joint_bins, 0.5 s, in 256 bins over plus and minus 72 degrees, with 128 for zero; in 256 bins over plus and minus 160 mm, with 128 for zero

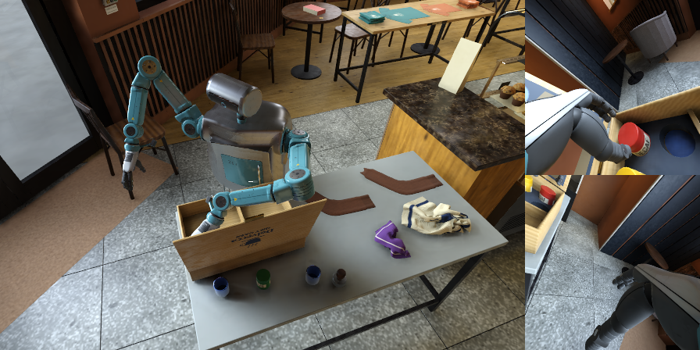R joints 27 147 -53 137 16 3 104, 348 -447 144, 0 0 -100, 100 0 0, 96, tips 15 -12 123, 21 106 124, 4 106 125. L joints 116 18 -109 98 54 -52 74, 599 -16 125, 15 -7 -99, -90 41 -16, 57, tips 15 -11 124, 21 -82 125, 4 -82 125. Torso joints 197. Base. Camera 1146 409 1162, -68 -21 -70, -28 96 -2

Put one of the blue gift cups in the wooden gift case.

128 128 128 128 128 128 128 255 128 128 128 128 128 128 128 128 128 130 131 129 131 131 128 125 158 128 130 128 128 125 128 128 125 128 128 128 128 128
